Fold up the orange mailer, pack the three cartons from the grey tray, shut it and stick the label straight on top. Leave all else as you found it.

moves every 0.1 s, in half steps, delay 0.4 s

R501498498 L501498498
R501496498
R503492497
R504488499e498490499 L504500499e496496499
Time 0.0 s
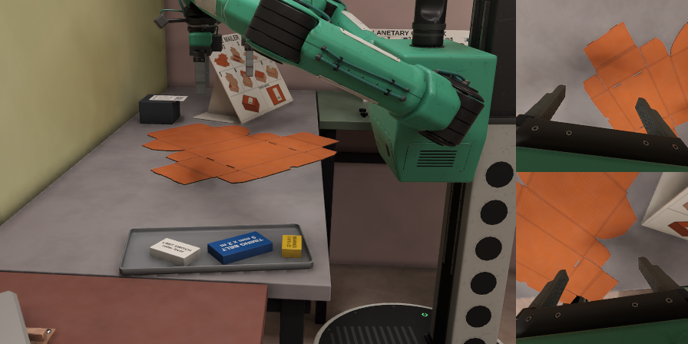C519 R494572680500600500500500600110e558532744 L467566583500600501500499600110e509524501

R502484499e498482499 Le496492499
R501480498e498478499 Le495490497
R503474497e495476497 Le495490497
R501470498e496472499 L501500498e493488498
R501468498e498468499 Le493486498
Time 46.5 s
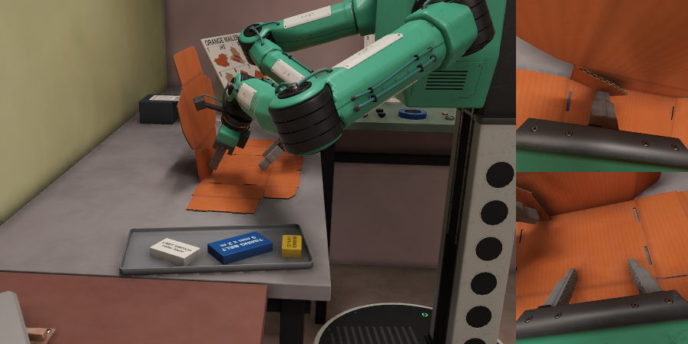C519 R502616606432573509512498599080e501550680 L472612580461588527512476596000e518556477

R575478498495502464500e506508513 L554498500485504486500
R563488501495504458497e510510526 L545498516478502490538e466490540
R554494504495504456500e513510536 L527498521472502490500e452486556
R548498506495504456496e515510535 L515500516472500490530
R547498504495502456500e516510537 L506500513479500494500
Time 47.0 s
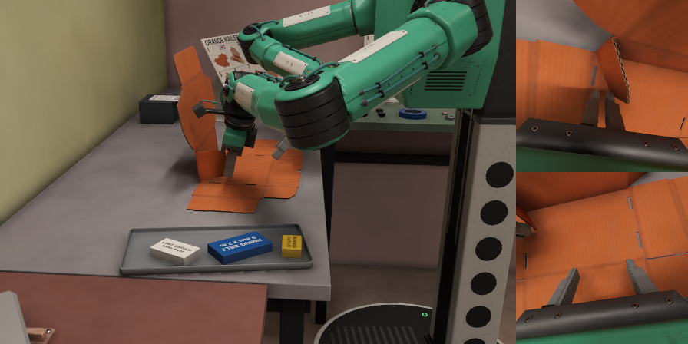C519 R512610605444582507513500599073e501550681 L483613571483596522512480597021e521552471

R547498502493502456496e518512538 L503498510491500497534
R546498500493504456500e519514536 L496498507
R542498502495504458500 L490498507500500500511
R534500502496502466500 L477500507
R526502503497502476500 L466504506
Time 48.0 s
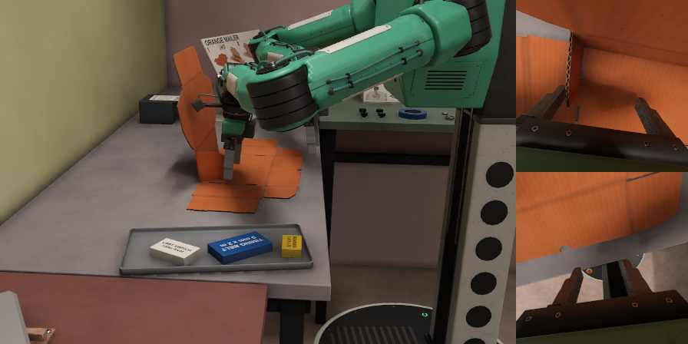C519 R535609607513599500519498598062e508556696 L483614577492600501512500599108e509550487

L504524499501502502500
L506526500
L508530500499504498500
hold
hold
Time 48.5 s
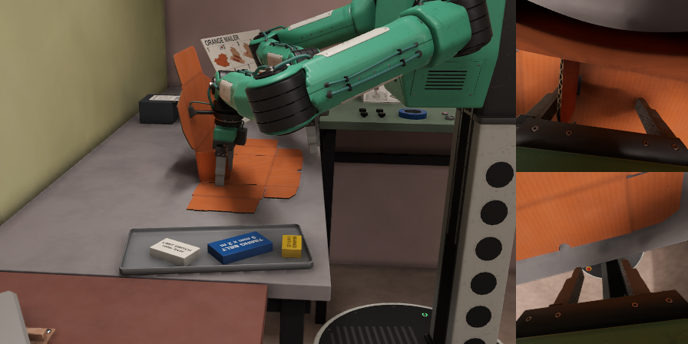C519 R535609606514599500519498598059e509557696 L479618577491600501512500599108e509552489

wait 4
R499498502
hold
hold
hold
R500506500
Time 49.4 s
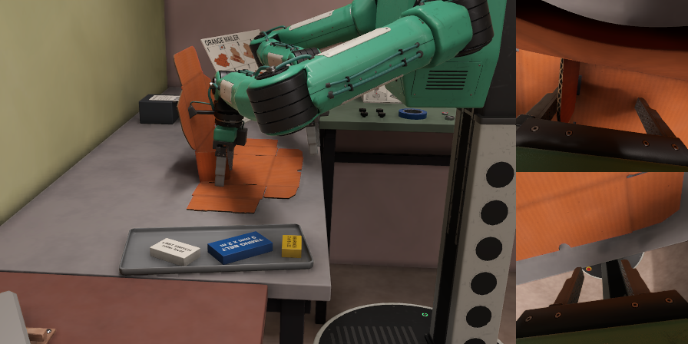C519 R535609606514599500519498598059e509557696 L479618577491600501512500599108e509552489

R500514500
R498522501
R496528499
R494530500
R494528500
R488520502
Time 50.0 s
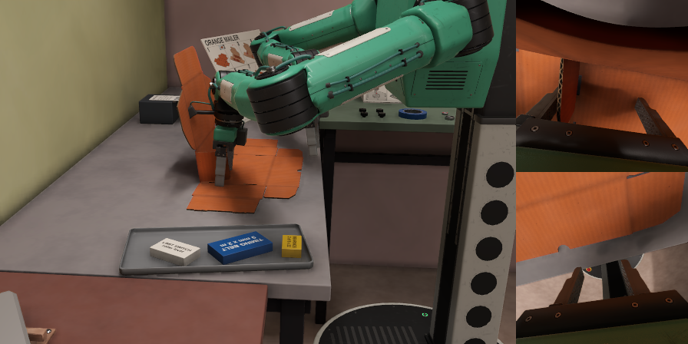C519 R535610607514599500519498598059e509557697 L479618577491600501512500599108e509552489

R484512503502498499500
R484506503
R484502501500500500500
R488498502
R490498501
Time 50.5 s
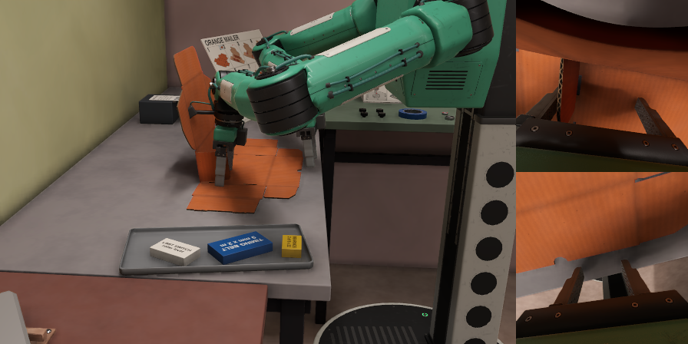C519 R533617607514599500519498598059e511561698 L479618577491600501512500599108e509552489

hold
hold
R492494500494504500500
R490490501487504500500
R490488501477504499500 L508530500
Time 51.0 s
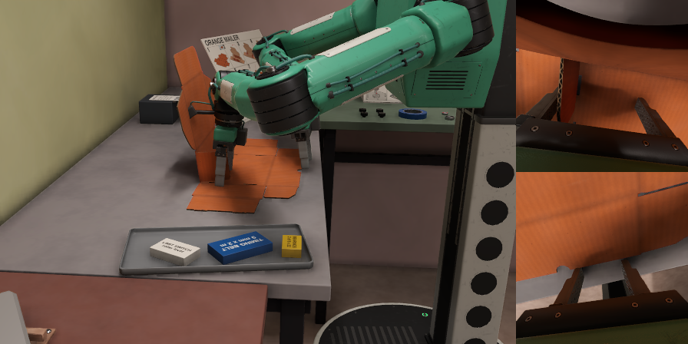C519 R530618607515599500517497598059e511560698 L479618577491600501512500599108e509552489

R488486502471504502500e531494560
R486486502477496513500
R482486503487488525500
R482484503495490533500
R482480501501494537500
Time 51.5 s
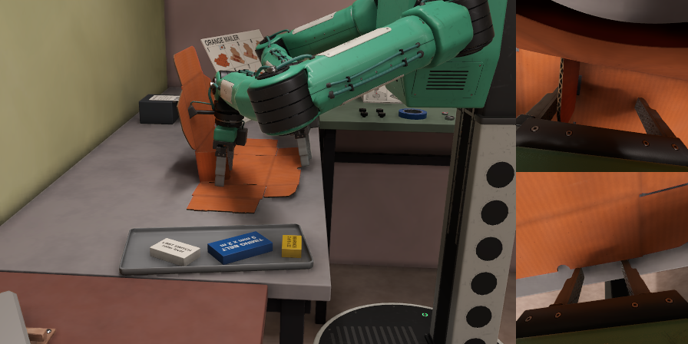C519 R530617607518598491517506598059e514560704 L479618577491600501512500599108e509552489

R481478500504496539500
R479476498505498538500
R473472500507500537500
R468472499507500537500
R463474501511504536500
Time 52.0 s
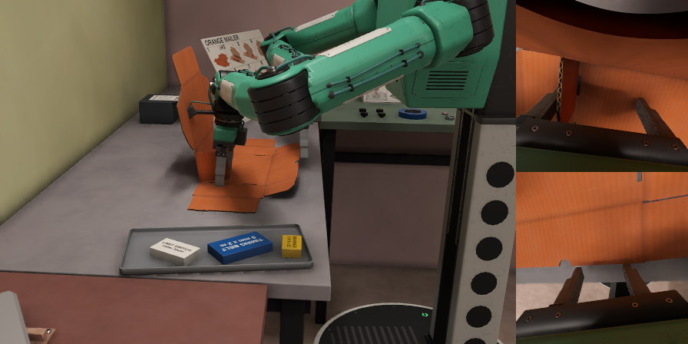C519 R528613608499598481507519598059e516558709 L479618577491600501511500599108e509552489

R456478501515506535500e469484455
R453480502518512530500e469482447
R453484502520514523500
R445488504515512514500
R437496505509506508500
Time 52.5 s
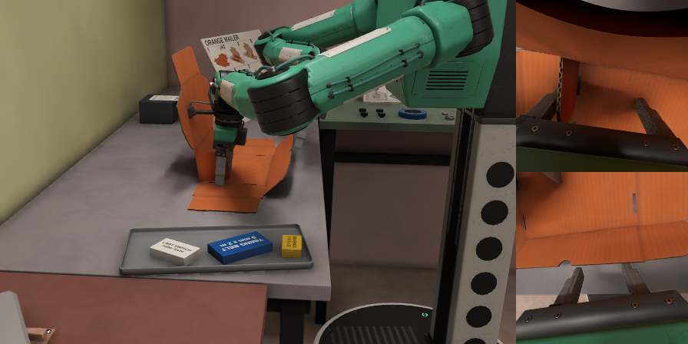C519 R523607609467594489503513599059e511557702 L479618577491600501511500599108e509552489

R433506508504502505500e500478519
R435516507e503482524
R441530506e508496520
R451540505e509506516
R468540504
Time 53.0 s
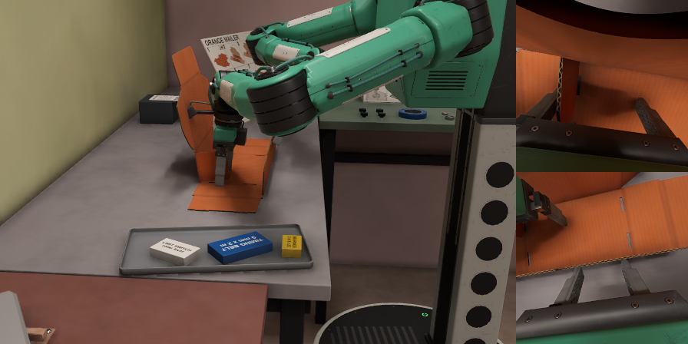C519 R509603610451587505511500599059e506553693 L479618577491600501511500599108e509552489

R478536503
R482534501
hold
hold
hold
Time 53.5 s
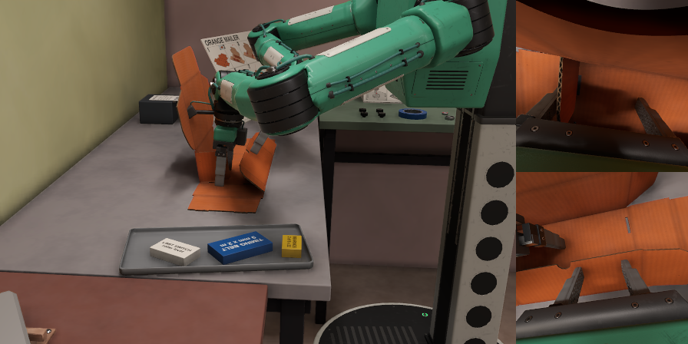C519 R497609611450587506511499599059e507551697 L479618577491600501511500599108e509552489

hold
hold
hold
hold
hold
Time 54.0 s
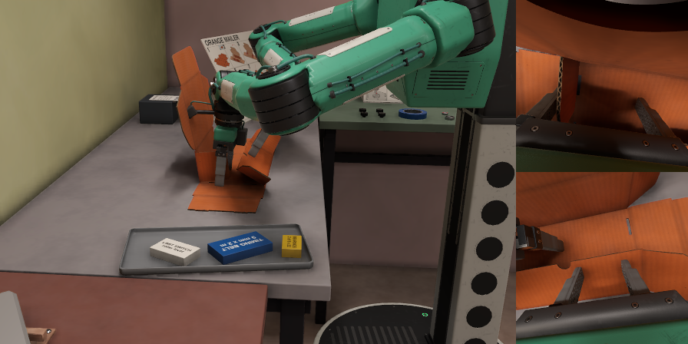C519 R496611611450586507512499599059e507552697 L479618577490600501511500599108e509552489

hold
hold
hold
hold
hold
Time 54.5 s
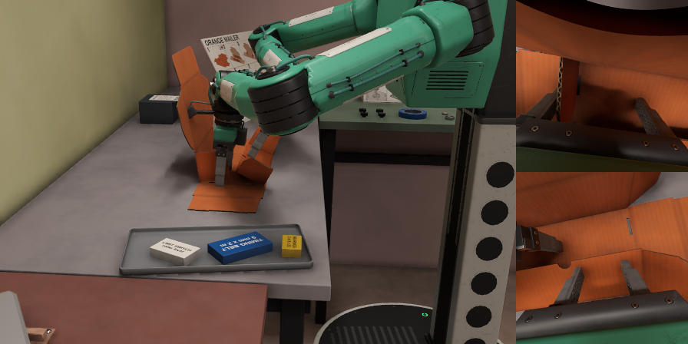C519 R495612611450587507512499599059e507552697 L479618577491600501511500599108e509552489

hold
hold
R504494499
R512478498
R529464498
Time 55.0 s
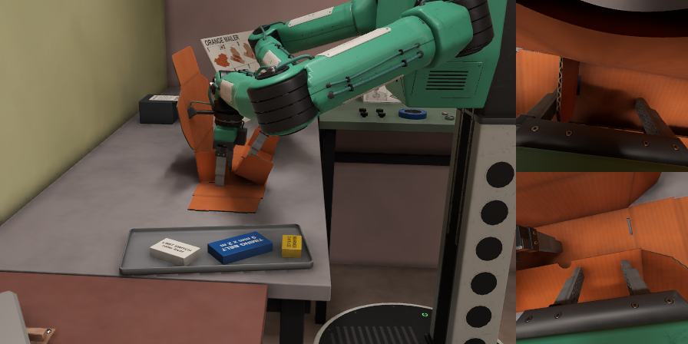C519 R495613611450587507512499599059e507553697 L479618577491600501511500599108e509552489

R542458495e491488490
R556466493e490494482
R563480493499500496476e494506481
R565502501497500484500e506518498
R562520510497500470460e517522520
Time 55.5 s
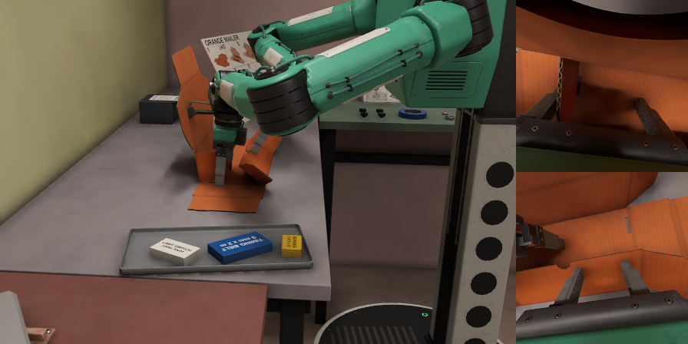C519 R498608611450587506511499599059e507552697 L479618577491600501511500599108e509552489

R555528521497500463464e524520537
R550528526495500462500e530514549
R541526538495500462500
R532524549495500464500
R519522561496498468500
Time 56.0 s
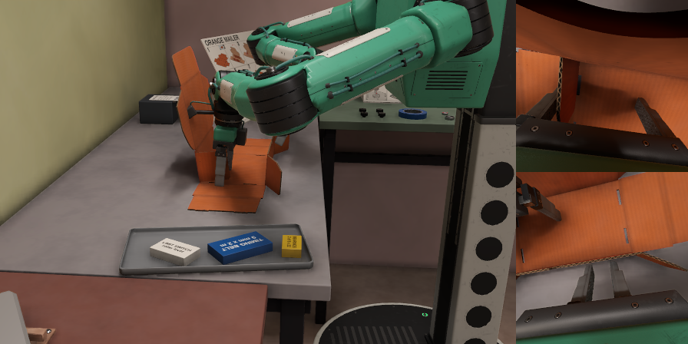C519 R514606611460592505512500599018e507554696 L479618577491600501511500599108e509552489

R507518569498498473500
R488510569500500485500
R467502562e542468560
R448498547e526466542
R434496531
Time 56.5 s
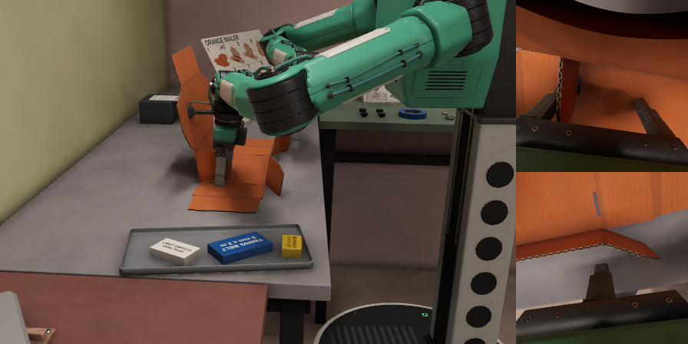C519 R524612623493600501511500599000e518555714 L479618577491600501511500599108e509552489

R428492510
R428490489500500500500
R435490466496500499500
R446492446490500501500
R461498428485500498500 L512532498499508498500
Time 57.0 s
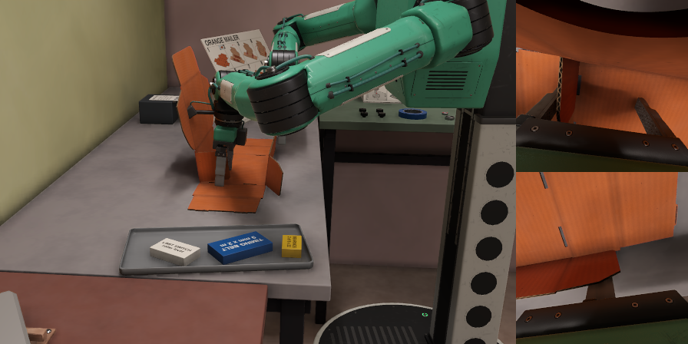C519 R514613637500600500511500599000e527548727 L479618577491600501511500599108e509552489

R484502421483500493500e471516459
R510502424483498484500 L512530498
R528502433483496480500
R533504452486498483500
R532504469493498490500
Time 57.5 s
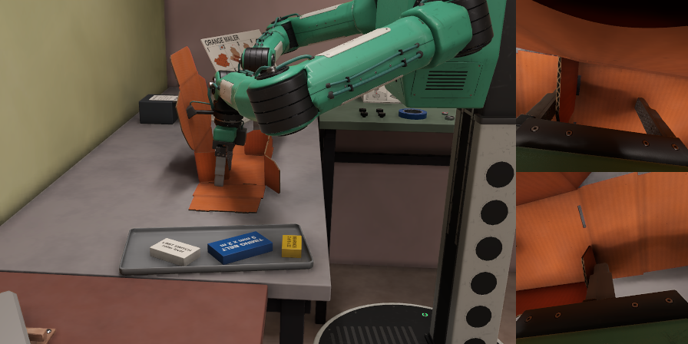C519 R498611628501600494511506599000e520549720 L478618577490600501511500599108e509552489

R521500485
R511500495499500498500
hold
hold
hold
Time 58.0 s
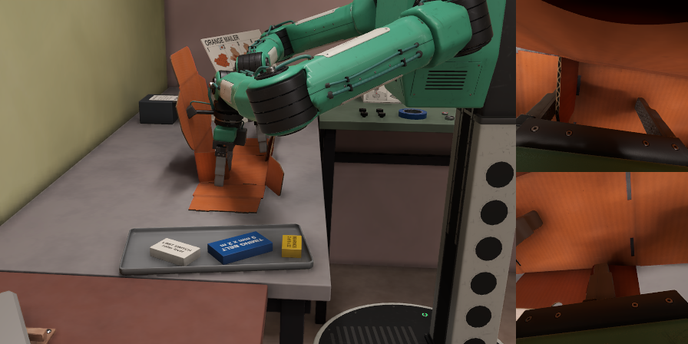C519 R503612613514597482511517598000e517554712 L478618577490600501511500599108e509552489

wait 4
R488500510501498502500
R473500521504498505500
R460502540508500512500
R458504555512502519500
R475504568519502519500
R495502573517500514500e520472538
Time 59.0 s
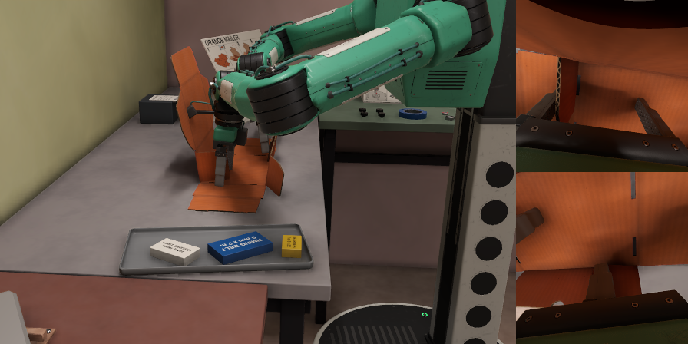C519 R504612613514597481511517598000e517554713 L479618577491600501513500599108e509552489

R504498566499500511500
R504492553480502510500
R504490539469502507500
R500486527464500507500
R498486521464500505500
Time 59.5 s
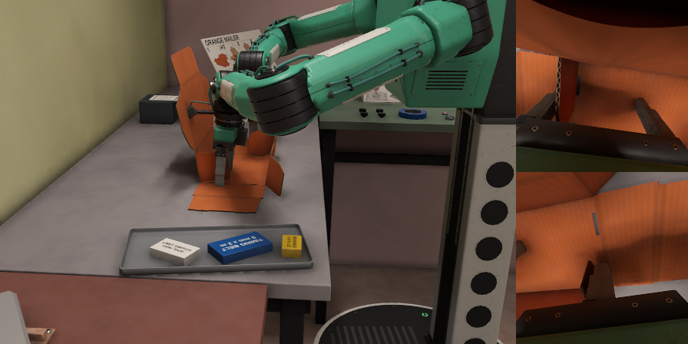C519 R497613628501600493509507599000e521549720 L479618577491600501513500599108e509552489

R498484520462500505500 L508530498
R494482521461502504500
R487478525463504503500
R469474528463504501500
R452470527464506499500
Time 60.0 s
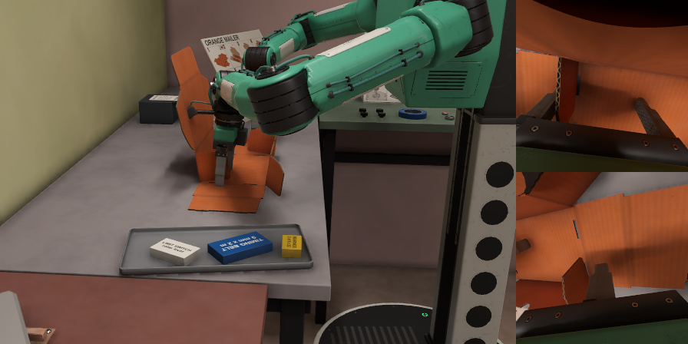C519 R497610638494594467509534594000e540546739 L479618577491600501513500599108e509552488

R432462523467508494500
R418456513470506490500
R408458499478504482500e448514472
R405464483487500477500e421518455
R405482471501496477500e399512437
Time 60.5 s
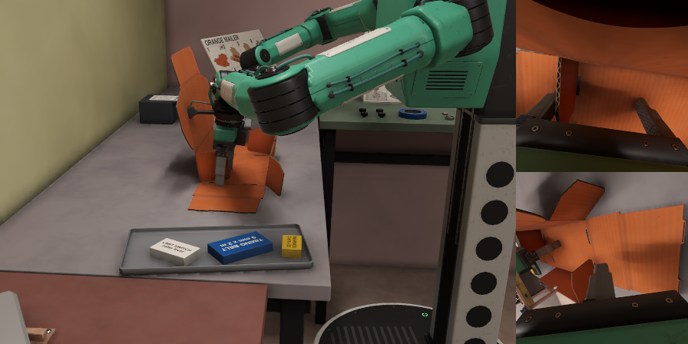C519 R491604645490577436511564576000e556543748 L479618577491600501513500599108e509552488

R415502461514492477500
R439516458522494483500
R468528457522496489500
R491538463517496495500
R501544470510498497500
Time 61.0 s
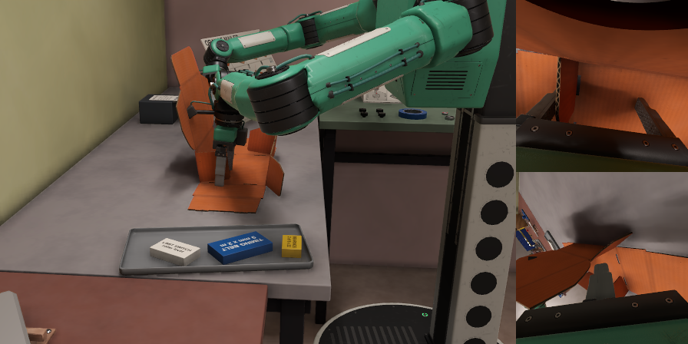C519 R467595645501566425524573564000e541547739 L479618577491600501513500599108e509552488

R507542483502500501500
R512532498493500504500
R516516518480498510500
R520506531472500517500
R523500535472504523500
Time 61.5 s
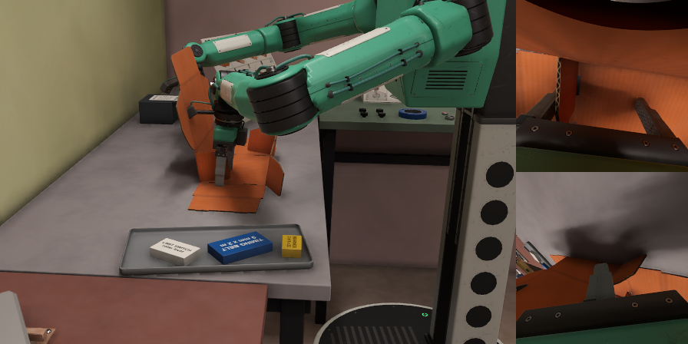C519 R458603635511576436528559576000e525548725 L479618577491600501513500599108e509552489

R526498530477506526500e567512546
R527498521486510529500
R527500513493516531500
R529500506499520532500
R530498501506522527500
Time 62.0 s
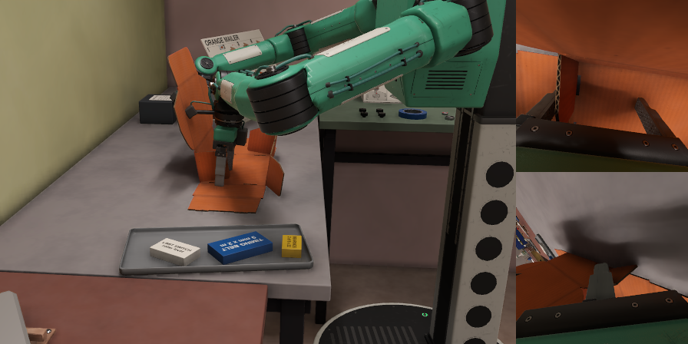C519 R463607639503565424520574564000e536555732 L479618577491600501513500599108e509552488

R532496494513522521500
R535494491516522518500
R540492481521516513500
R542492473527508506500
R535494464532506501500
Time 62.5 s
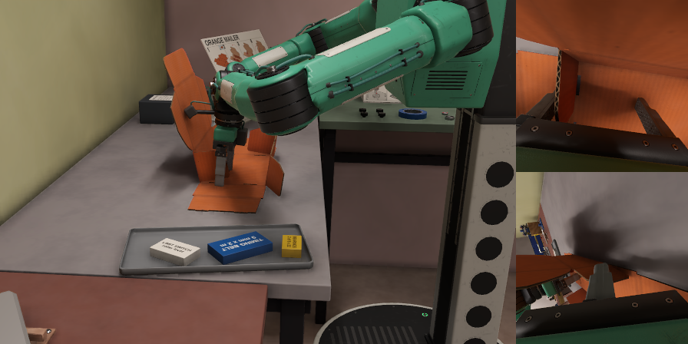C519 R470607643474558423507581559000e553553743 L479618577491600501513500599108e509552488

R527496458535504500500
R518498455537500497500
R510502451539500496500e419518447
R506508450539500496500e410516433
R500514452539500496500
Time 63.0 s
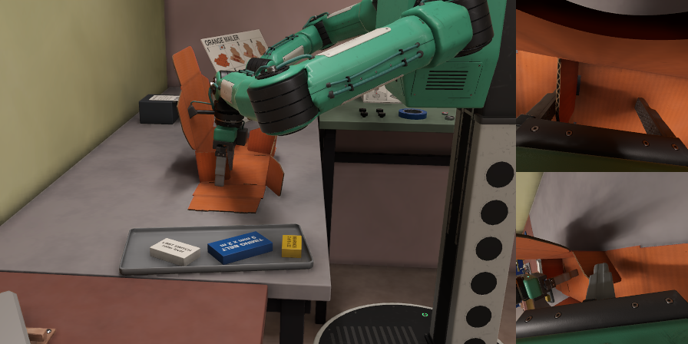C519 R480606638459570441507567574000e553548745 L479618577491600501513500599108e509552489

R491520450534502500500
R473526448526502504500
R462524451517502507500
R460516466509502508500
R470508484502502508500
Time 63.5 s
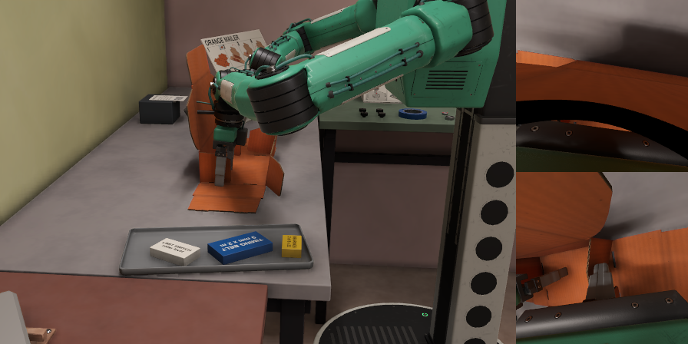C519 R483607626461587469509537593000e533553730 L479618577491600501513500599108e509552489

R486504496
hold
hold
hold
hold
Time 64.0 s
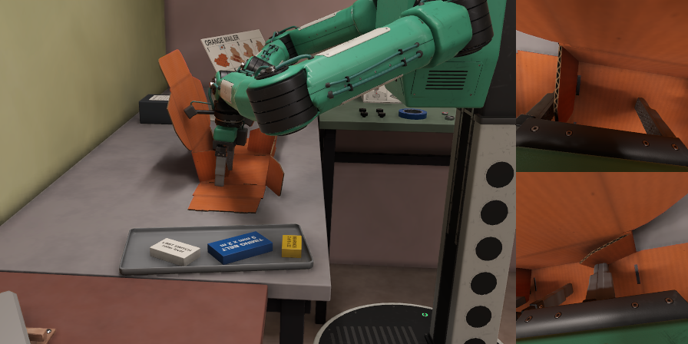C519 R475611616455588483509524597000e520559715 L479618577491600501513500599108e509552489

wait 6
R499502498
hold
hold
hold
R516502505501498491500e497490505
R534504515501496483500
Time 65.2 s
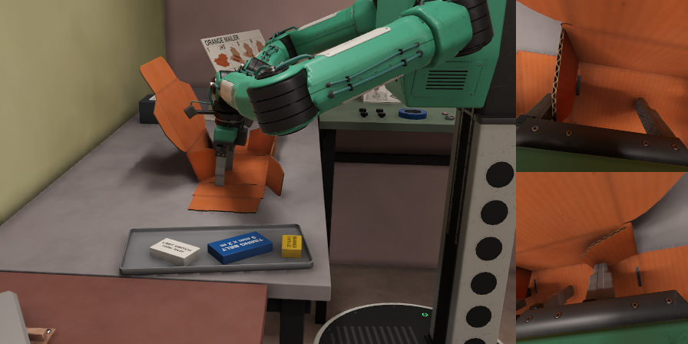C519 R474612616454587482509524597000e520559715 L479618577491600501513500599108e509552489

R542504533500494473500
R545504545502490466500
R553500523521484473500
R559492494540476486500
R542470479542458493500
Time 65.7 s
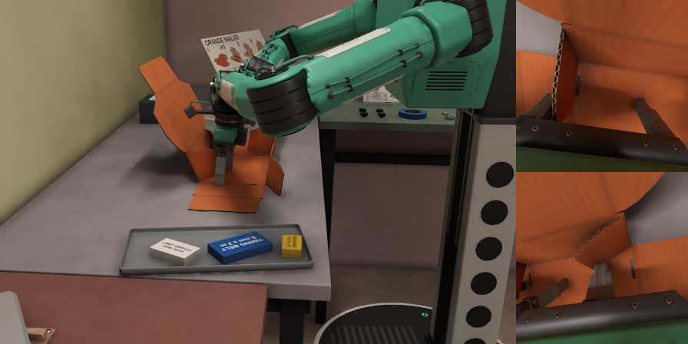C519 R477612617460590482509523597000e521557716 L479618577491600501513500599108e509552489

R516450483532442496526e450450453
R501434491521432494500e465438475
R499430498513430488540e479438492
R500440506510428486533e490450503
R502456512507428489539e499460511
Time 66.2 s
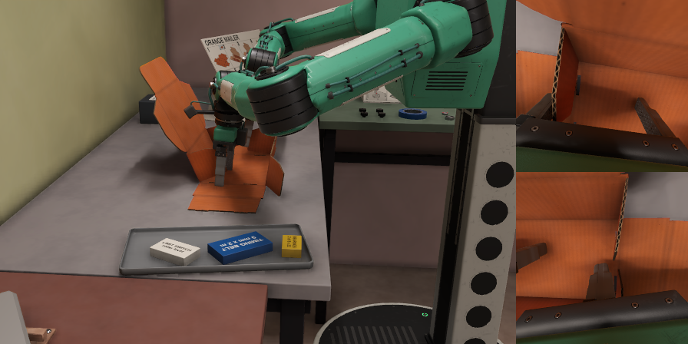C519 R490609620481598500487498599000e516552713 L479618577491600501513500599108e509552489

R501472518505428490500
R503482522505426490527
R500492519503426491500
R498500515503430491511
R497504511502442493500
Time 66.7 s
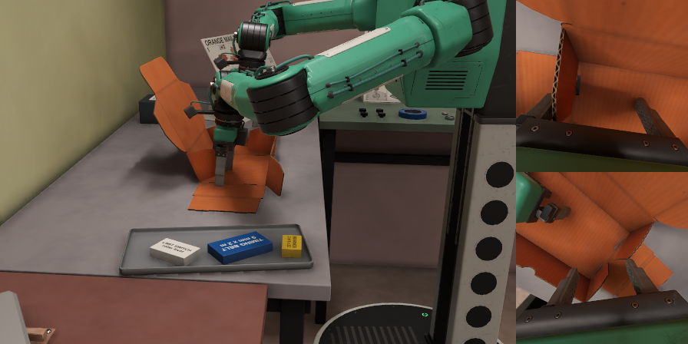C519 R491594621489599501433492574073e511537711 L479618577491600501513500599108e509552489

R496504507501458496500
R499504502499478498500
hold
hold
R500500500500500500500
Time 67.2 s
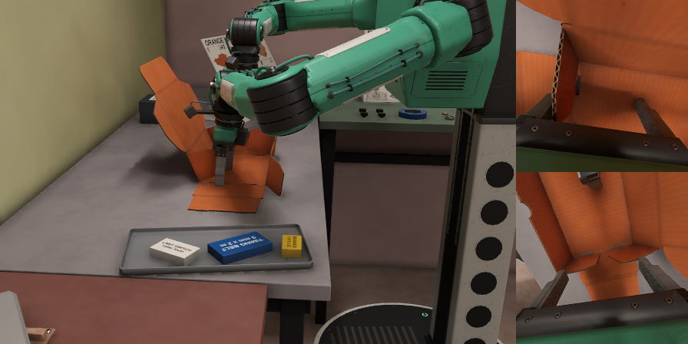C519 R490593626499600500401499516110e513534715 L479618577491600501513500599108e509552489

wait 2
R489506505501502504500
R482512510502504506500 L510526497
R486520509e503502503 L520510496
R493522504501502502500 L534486496
R500520500 L546452494499502498500
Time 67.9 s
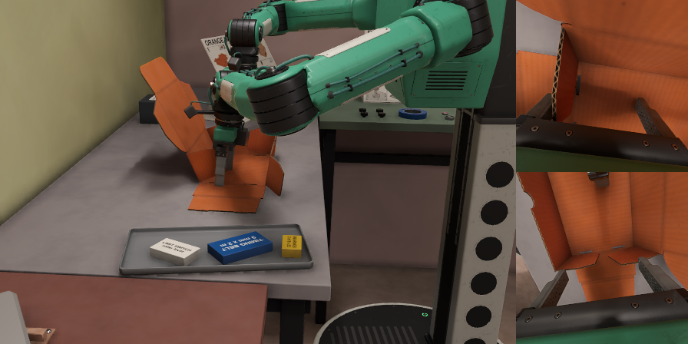C519 R490593626500600500400500510110e513534715 L479618577491600501513500599108e509552489

R506516498501500502483 L550416493499500496477e495464485
R508512500 L550406491499496490500e492454488
R510512499501500504462 L550412491498494486460
R512518498501500502500 L554440485499496490471
R512520498499500498480 L565472480498498494464
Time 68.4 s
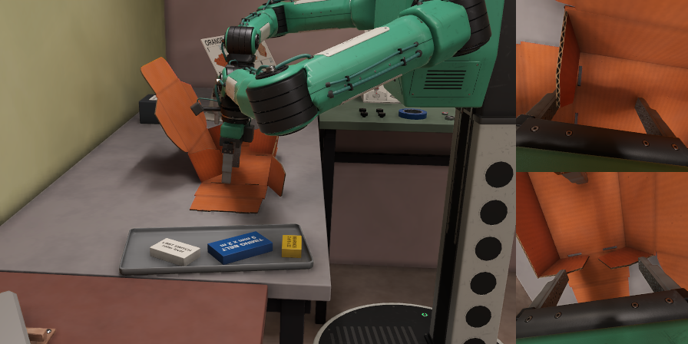C519 R487598628497600501401497512110e514535716 L484614577492600501514500599108e510550487

R514524498500502492500 L573492473
R512522498499502490500 L576500468499500498465
R512524498 L574520461
L567540459
L546560461e536524462
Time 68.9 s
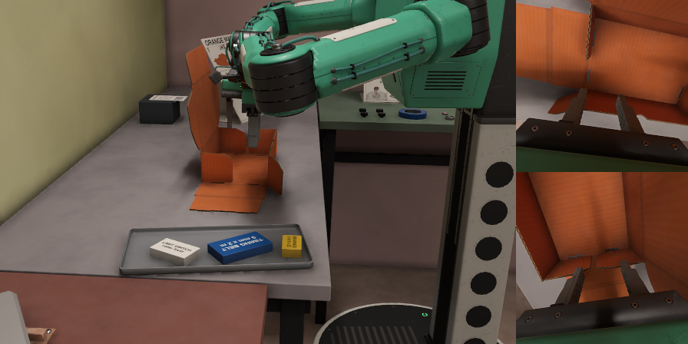C519 R489601628495600501401495512051e514537716 L499596574499600500510500599035e510542482

L522570464
L500566465
L484552461
L466526456
L449508457
